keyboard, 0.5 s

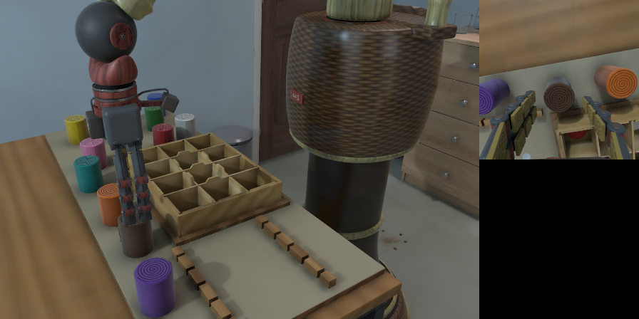R -186 376 590, 0 100 1, -41 -1 91, 74. Base. Camera 1257, 0 45 89, 100 0 0

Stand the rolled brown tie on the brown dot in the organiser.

> f12
